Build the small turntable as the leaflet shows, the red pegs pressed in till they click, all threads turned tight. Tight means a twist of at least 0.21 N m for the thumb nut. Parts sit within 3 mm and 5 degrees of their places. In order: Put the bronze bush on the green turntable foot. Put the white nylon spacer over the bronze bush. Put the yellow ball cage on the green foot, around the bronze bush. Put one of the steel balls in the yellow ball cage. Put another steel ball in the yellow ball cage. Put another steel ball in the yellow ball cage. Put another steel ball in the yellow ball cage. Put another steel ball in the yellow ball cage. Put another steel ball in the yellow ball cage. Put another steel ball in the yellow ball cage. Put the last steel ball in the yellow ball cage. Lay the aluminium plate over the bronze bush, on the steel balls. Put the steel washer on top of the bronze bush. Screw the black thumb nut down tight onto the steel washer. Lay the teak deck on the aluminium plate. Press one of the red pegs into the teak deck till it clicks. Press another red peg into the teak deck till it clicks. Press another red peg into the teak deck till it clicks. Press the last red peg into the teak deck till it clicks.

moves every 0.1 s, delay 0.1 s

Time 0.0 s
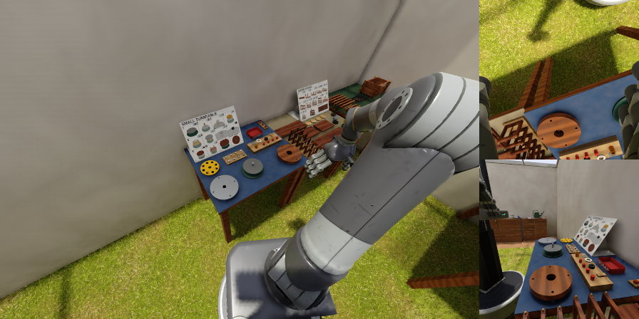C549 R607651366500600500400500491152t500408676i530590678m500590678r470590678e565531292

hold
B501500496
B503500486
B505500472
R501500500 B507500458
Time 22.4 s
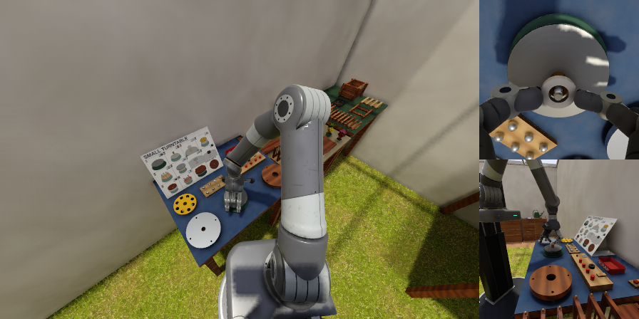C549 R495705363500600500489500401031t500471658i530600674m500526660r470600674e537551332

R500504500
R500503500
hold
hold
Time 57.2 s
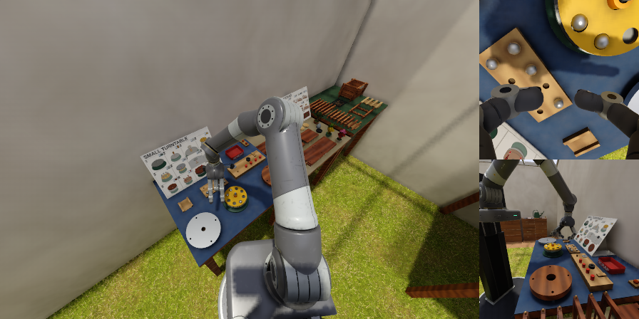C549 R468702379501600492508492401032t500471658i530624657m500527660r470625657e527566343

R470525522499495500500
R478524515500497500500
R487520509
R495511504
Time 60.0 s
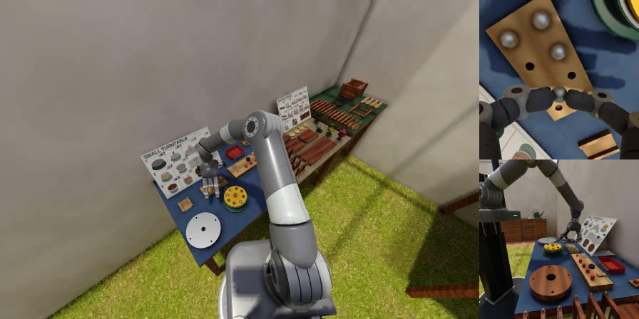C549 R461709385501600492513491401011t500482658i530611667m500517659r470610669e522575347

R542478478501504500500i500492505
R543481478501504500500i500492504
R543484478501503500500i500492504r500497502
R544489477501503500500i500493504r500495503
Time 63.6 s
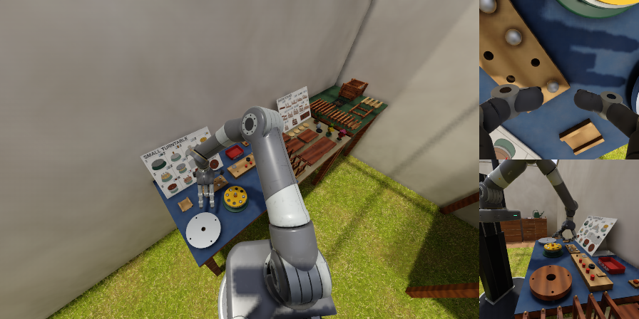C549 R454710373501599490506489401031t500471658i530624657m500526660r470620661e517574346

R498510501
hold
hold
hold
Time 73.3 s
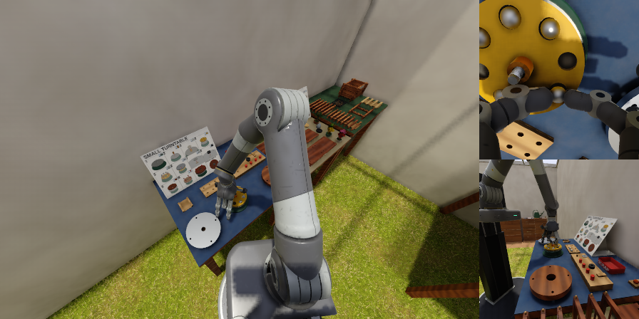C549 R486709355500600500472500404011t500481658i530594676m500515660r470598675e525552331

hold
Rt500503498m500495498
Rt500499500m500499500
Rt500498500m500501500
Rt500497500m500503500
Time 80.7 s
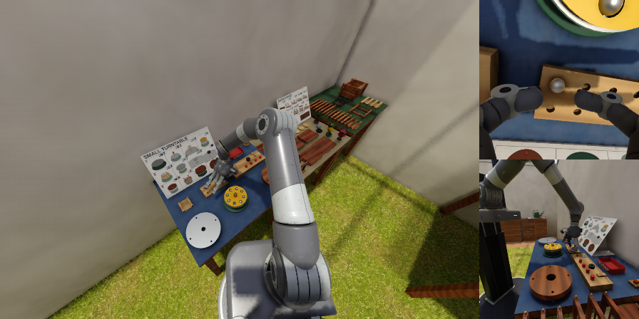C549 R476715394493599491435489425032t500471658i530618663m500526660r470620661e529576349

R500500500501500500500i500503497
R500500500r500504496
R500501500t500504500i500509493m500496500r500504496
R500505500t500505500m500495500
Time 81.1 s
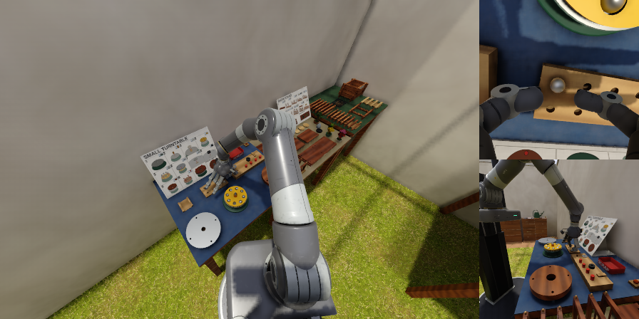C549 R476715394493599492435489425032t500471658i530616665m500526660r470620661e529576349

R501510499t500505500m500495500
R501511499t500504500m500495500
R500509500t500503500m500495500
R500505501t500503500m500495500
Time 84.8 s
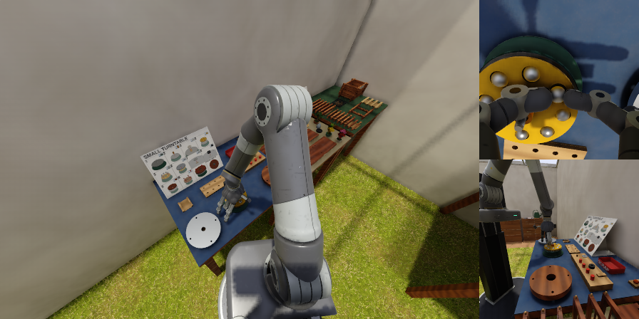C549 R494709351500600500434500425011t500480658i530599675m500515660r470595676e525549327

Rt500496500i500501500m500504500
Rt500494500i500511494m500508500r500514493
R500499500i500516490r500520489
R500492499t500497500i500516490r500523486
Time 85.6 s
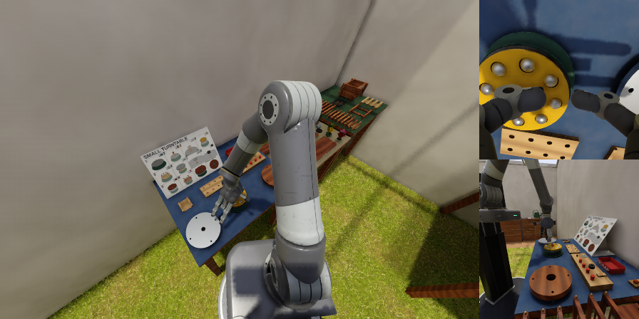C549 R491702348500600500437500422026t500474658i530621660m500523660r470619662e526545323

R466491471498487501500i500502498r500504496
R463495469498486501500
R463499469497486501500
R463502469497486501500
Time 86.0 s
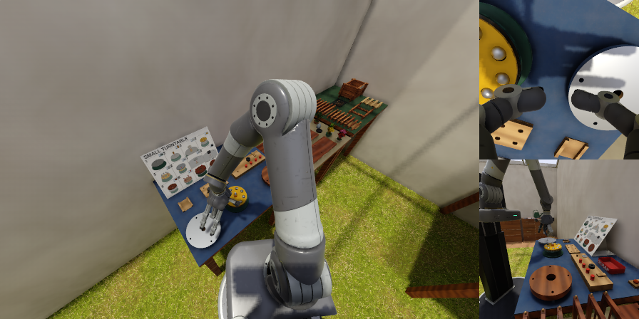C549 R476698336499600497454497411026t500474658i530624657m500523660r470624658e522542319

R463504469497485502500
R466507471497486502500
R471509475498487501500
R478511482498491501500
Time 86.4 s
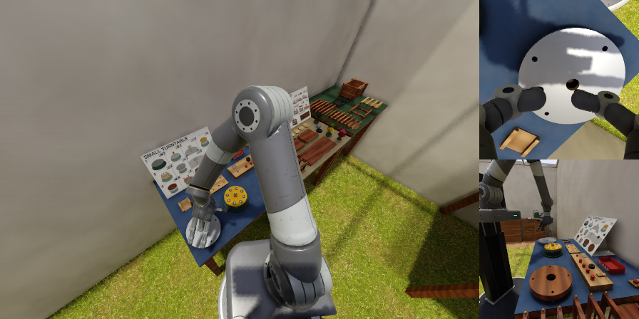C549 R461701323498600493474492404026t500474658i530624657m500523660r470624657e513546321

R486512488499496501500
R494507495
R499502498500499500500
hold
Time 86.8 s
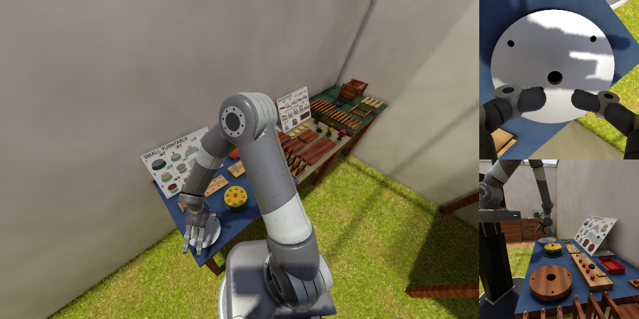C549 R455705318498600491481491402026t500474658i530624657m500523660r470624657e506550322

hold
Rt500500501m500501501
Rt500488507m500512507
Rt500458515i500498502m500543515r500498502
Rt500426507i500495503m500562512r500496503
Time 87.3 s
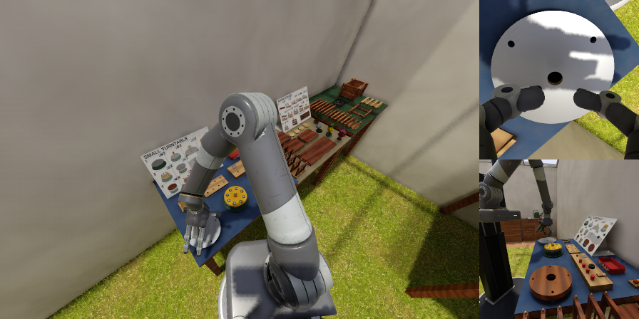C549 R455705318499600491481491402038t500469662i530624657m500530665r470624657e506550323

Rt500422493i500495503m500573497r500496502
Rt500443485i500497501m500553487
Ri500499500m500530487r500498500
Rt500487492m500516491
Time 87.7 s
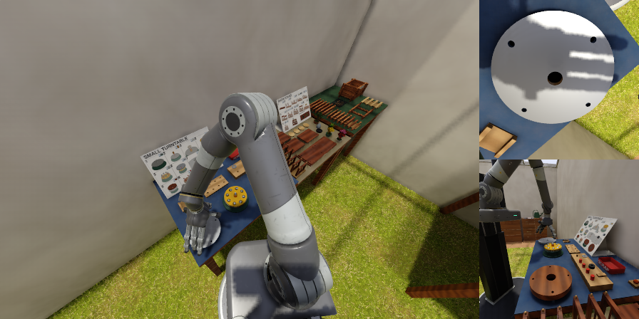C549 R456705318498600491481491402152t500390662i530619660m500608667r470620660e506550322

Rt500493495m500508495
Rt500499499i500499500m500501499r500499500
R499504500t500504504i500494503m500495502r500494503
R498510501t500504504m500494503r500494503
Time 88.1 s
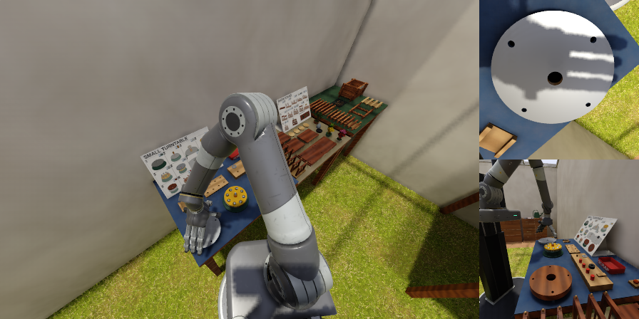C549 R455705318498600491481491402152t500382657i530618661m500616661r470617661e506550323

R497516501i500495502m500494503r500494503
R497520500i500501499m500499500r500499500
R498521501t500502502i500499500m500498501r500498501
R499520500t500503502i500497502m500499501r500499501
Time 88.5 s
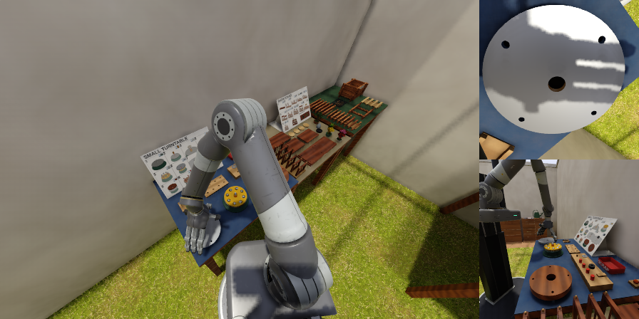C549 R454712318499600491481491402152t500386661i530613663m500611664r470611664e501555325

R500517500i500497502
R500512500t500501500i500499500m500501499r500501499
R500507500t500502502i500499500m500499500r500499500
Rt500505503i500498501m500498501r500498501
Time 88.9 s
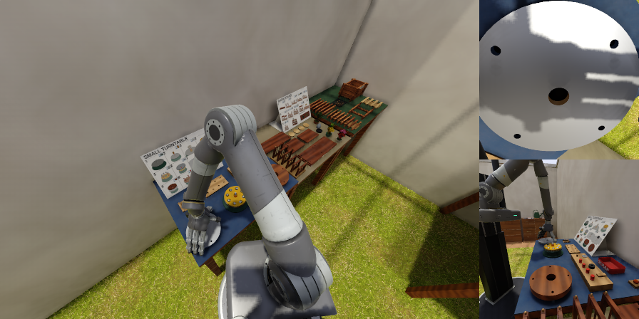C549 R454719318499600491481491402152t500388662i530610664m500610664r470611664e496560327

R500500500t500508505i500497502m500497502r500496502
Ri500497502m500497502r500497502
hold
Rt500497499i500498502m500499502r500499502
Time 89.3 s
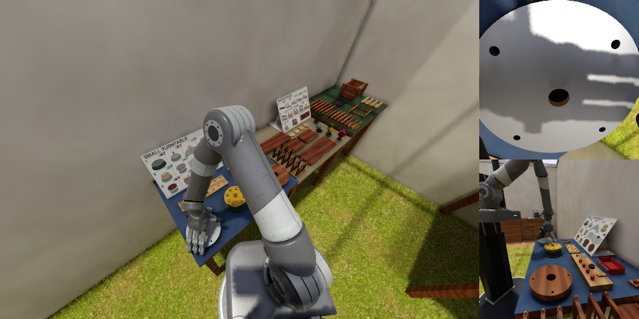C549 R454720318499600491481491402152t500395667i530607666m500607666r470607666e495560327

Rt500497499m500499502
Rt500498500i500498502m500498502r500498502
Rt500502502i500497503m500496503r500496503
Rt500503503m500495504
Rt500505503i500497503r500497503
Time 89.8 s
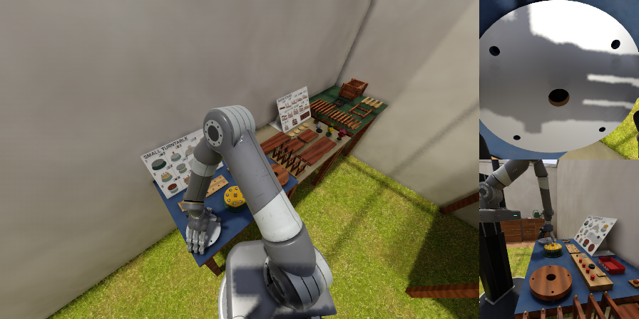C549 R454720318499600491481491402152t500393667i530605669m500605669r470605669e495560327

Rt500501500i500495503m500496503r500497503
Ri500495504m500494504r500496503
Rt500498499i500495504r500494504
Rt500497498i500495503m500499500r500494504
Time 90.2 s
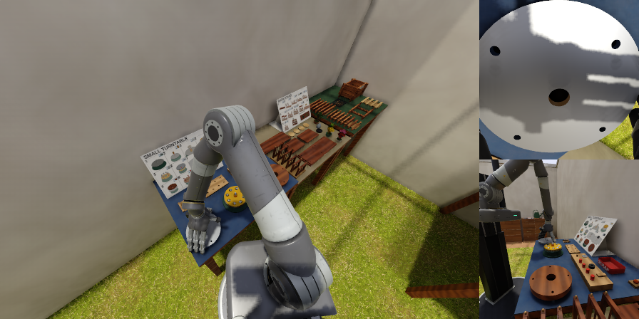C549 R454720318499600491481491402152t500394667i530600673m500600673r470601672e495560327

Ri500493504r500494504
Ri500492504r500494504
Rr500493503
Rt500506503i500496501m500497501
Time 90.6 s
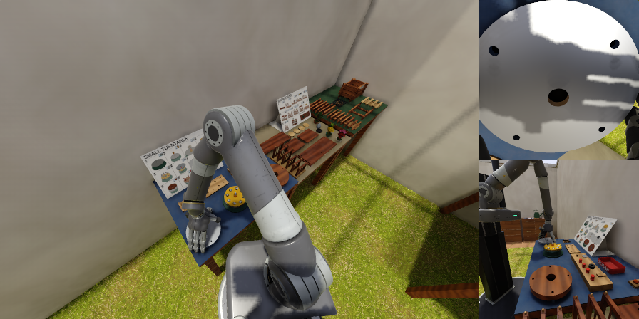C549 R454719318498600491481491402152t500392666i530595676m500600672r470595676e495560327

Rt500517509i500490503m500491504r500489504
Rt500527512i500485505m500485506r500483505
Rt500526512i500483506m500486506r500482506
R500499500t500526511i500482506m500486506r500481506
R500497500
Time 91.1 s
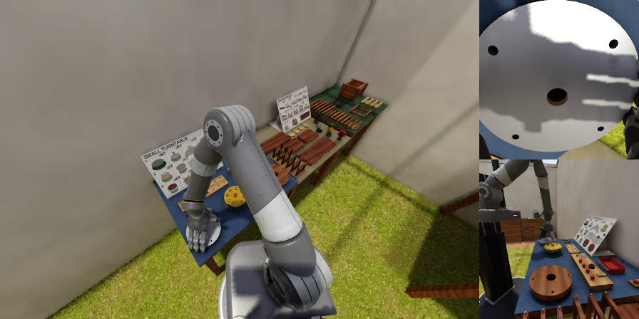C549 R454719318498600491481491402152t500396668i530592677m500596674r470592677e495560327

R500496500
R500495500t500525510
R500495500
R500496500
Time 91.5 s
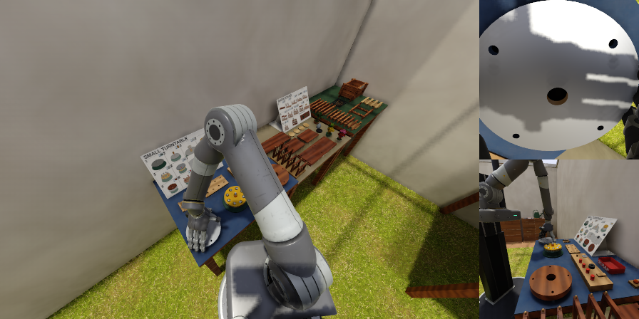C549 R454718318499600491481491402152t500397668i530592677m500596674r470592677e496560326

hold
hold
R500495500
R501490501
R502486502
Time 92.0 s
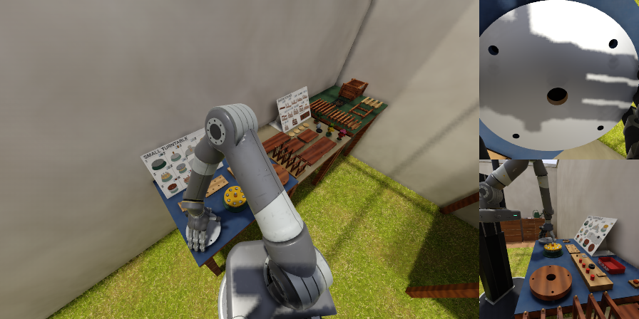C549 R454717318499600491481491402152t500397668i530592677m500596674r470592677e497559326

R506481506
R511477511t500524510i500482506r500480506
R517474517
R521472522
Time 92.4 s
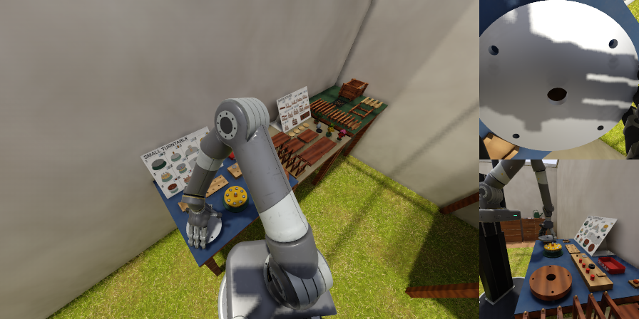C549 R457710321498600492481492402152t500397668i530592677m500596674r470592677e505554325

R526472528
R530473531
R532474533
R533477535
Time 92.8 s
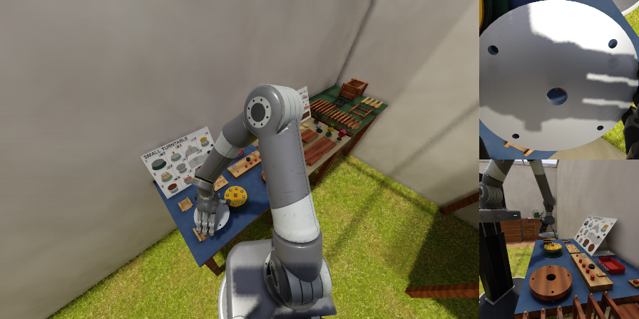C549 R468698333498600492482491402152t500396668i530591677m500596674r470591677e522547325

R533481536
R534484536t500523510i500482506m500487505
R533490536500501500500
R532498534
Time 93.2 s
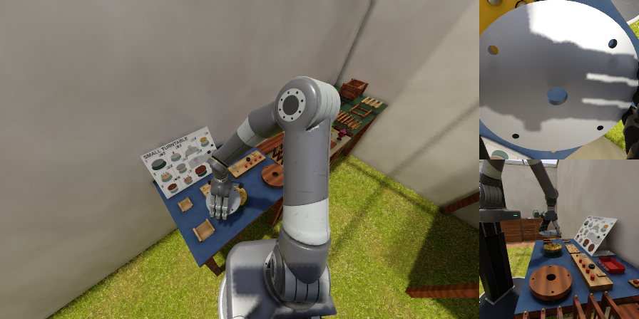C549 R482690348498600491482491402152t500396668i530591677m500596674r470591677e537544323

R527508528
R520517522
R511524513
R505526506
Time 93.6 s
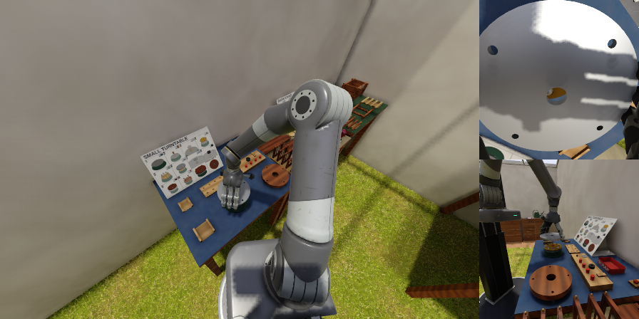C549 R494693361498600491481490402152t500396668i530591677m500595675r470591677e544548328

R501522501
R500516499
R500507499
Rt500523510m500489504
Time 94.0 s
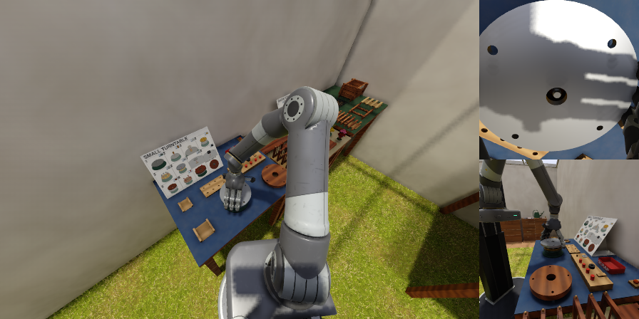C549 R496704363498600491481491402152t500396668i530591677m500595675r470591677e543554334

hold
R500498500
hold
R499500500499500497500
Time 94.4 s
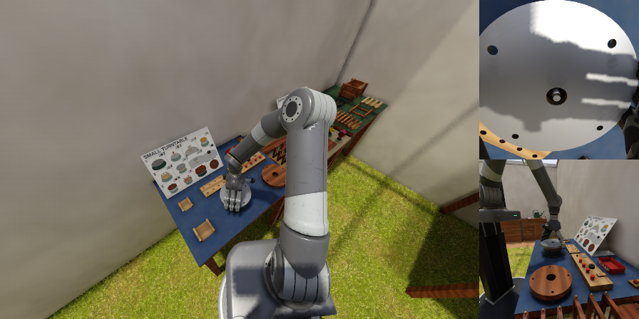C549 R496704363498600491481491402152t500396668i530591677m500595675r470591677e543555334

R497501500499499493500
R497502501499499493500
R498501500499500494500i500482506r500480506
R501500500
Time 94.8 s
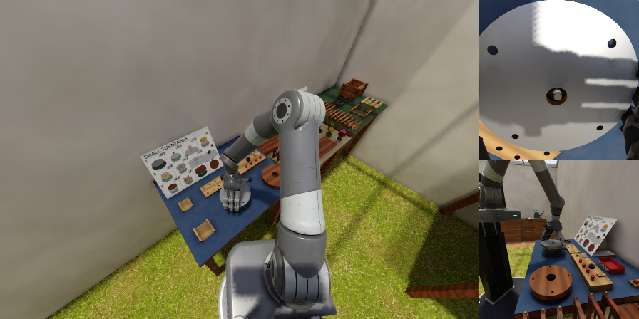C549 R495706363506599490481491402152t500396668i530591677m500595675r470591677e538556336

R501500499
hold
R502500499
R503500499
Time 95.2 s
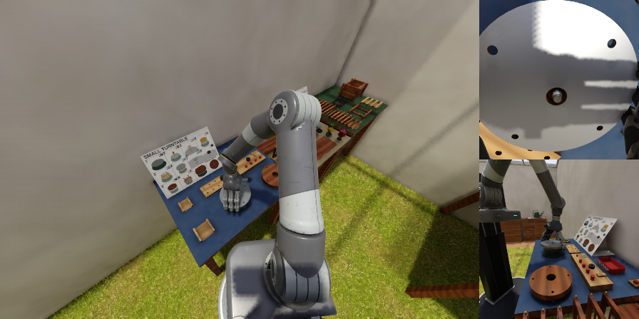C549 R495706363508599489481491402152t500396668i530591678m500595675r470591677e535557336

R503500499
R502501500501500503500
R502500500501500506500
R501499500501500507500
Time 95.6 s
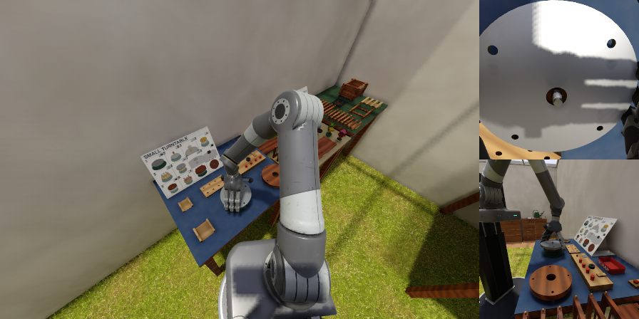C549 R496707362505599490481491402152t500396668i530591678m500595675r470591677e537557336

R499498500502500506500
R499498500t500522510m500490504r500479507
hold
R500498500500500501500
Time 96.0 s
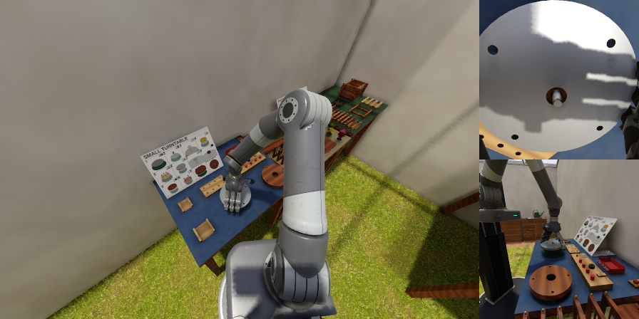C549 R495707363499600492481492402152t500395668i530590678m500595675r470591678e541556336

hold
hold
R499502500
R500505500
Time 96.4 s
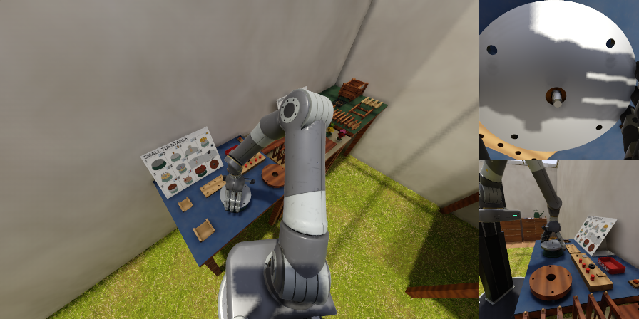C549 R495707363498600492481491402152t500395667i530590678m500595675r470590678e542556336

hold
hold
hold
hold
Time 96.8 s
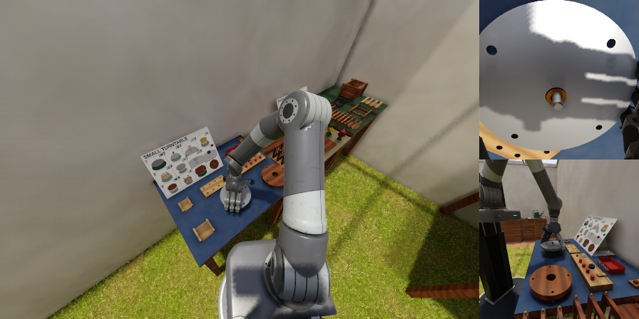C549 R495708363498600491481491402152t500395667i530590678m500595675r470590678e542557337

R500502500t500511506i500491503m500496502r500490504
Rt500499500i500500501m500500501r500500501
R500501500501501500500t500498499i500501500m500501499r500501500
Rt500498498i500502499m500502498r500502499
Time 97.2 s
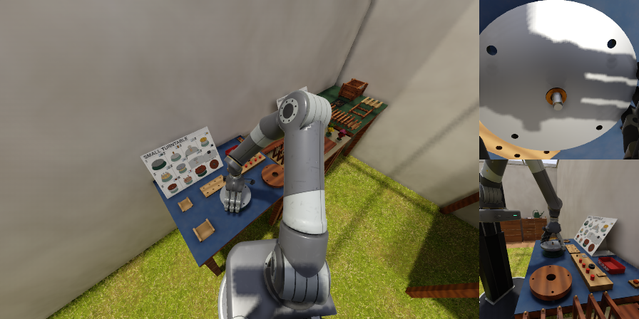C549 R495708363498600491481490402152t500393666i530592677m500596675r470592678e542558337

Rt500497497i500502498m500503497r500502498
Rt500492493i500511493m500510493r500509494
Rt500490491i500517487m500511492r500516488
R500499500t500494495i500515489m500509494
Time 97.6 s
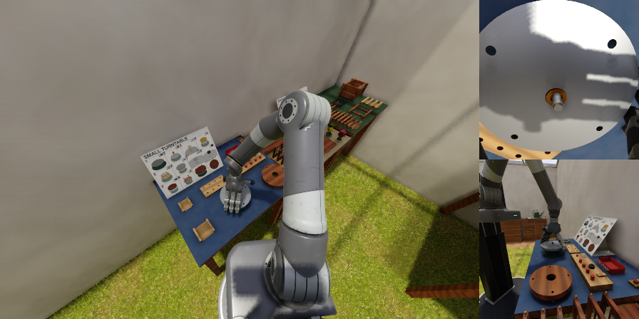C549 R495709363498600491481491402152t500388662i530598674m500602670r470597674e541557337

R500493500t500499500i500508494m500505497
R500485500t500504504
R500478500
R500473500t500504503
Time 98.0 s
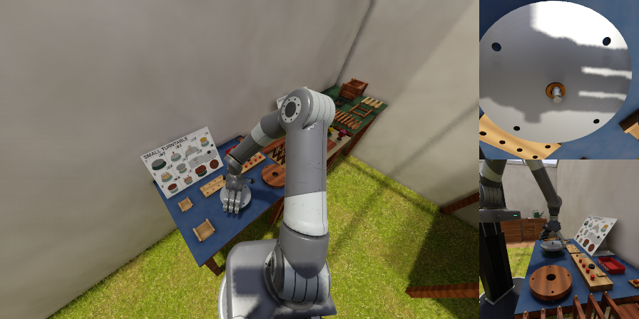C549 R495704363498600492481492402152t500386661i530609665m500609666r470609665e542555335

R500474500t500502502
R500479499499500500500
R500488500
hold
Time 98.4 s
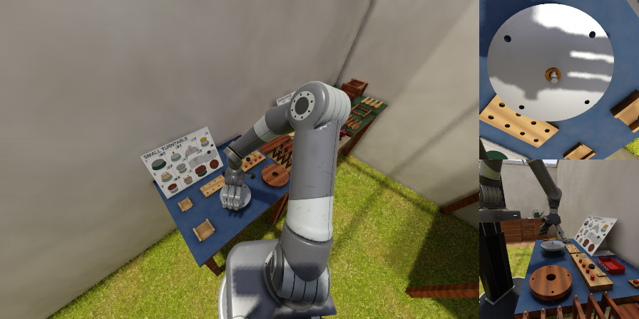C549 R495694363498600492481491402152t500388663i530609665m500609666r470609665e545549329

hold
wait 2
Rt500503502i500503499m500498502r500503499
Rt500509506i500504499m500492506r500507498
Rt500515510i500511495m500485510r500512494
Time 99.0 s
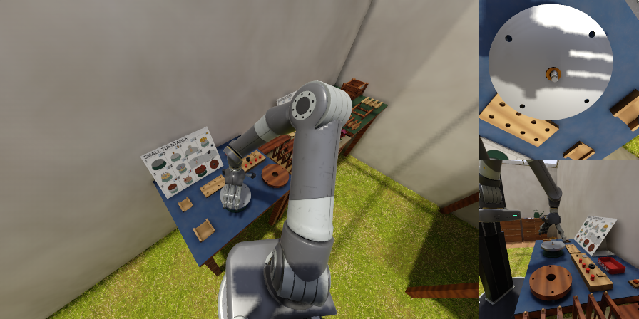C549 R495694363498600491481491402152t500389663i530610665m500609666r470610665e545549328

Rt500517511i500512493m500484510r500507497
Rm500488507r500504498
Rt500507505i500504497r500504497
Rt500503502
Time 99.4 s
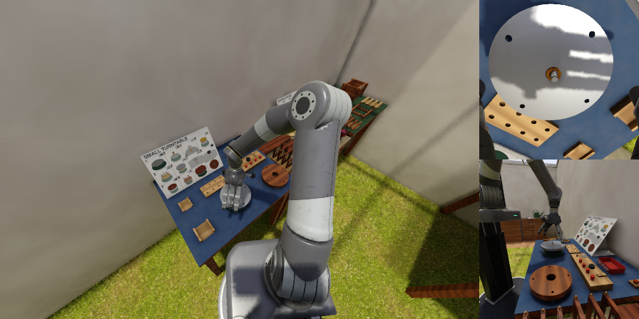C549 R495694363498600491481491402152t500404674i530623658m500593676r470621660e545549328

Rm500499501
R500499501t500506501m500494501
R500496506t500512500m500487500
R499492514t500511500m500488500
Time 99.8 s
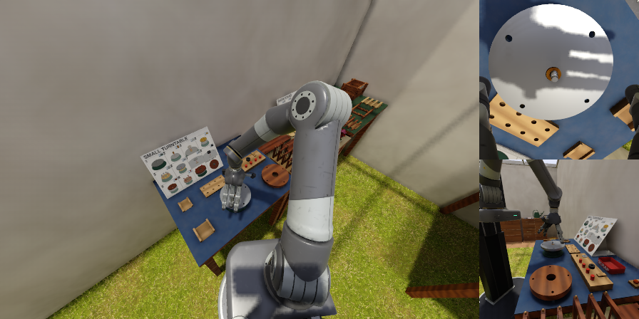C549 R495693363498600491481491402152t500408676i530625657m500589678r470624657e545549328

R499494525501503500500t500510499m500490499
R498498532501507499500t500508499m500489500
R498502536501508499500t500507499m500488500
R498504537502508500500t500507500m500488500
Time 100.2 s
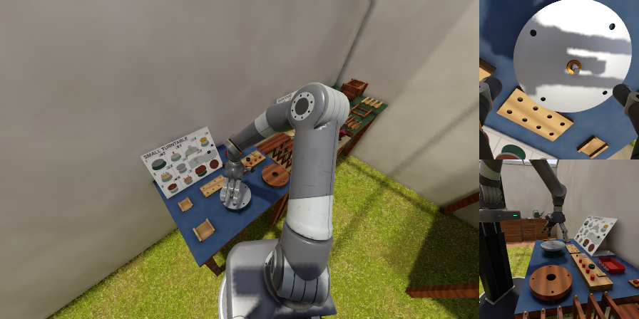C549 R495691373498600492476492403129t500422676i530625657m500574678r470624657e545551331

R498505536502508500500t500507500m500488500
R498506535502508499500t500508500m500488500
R497507536503508499500t500508500m500488500
R497508536503508499500t500509500m500488500
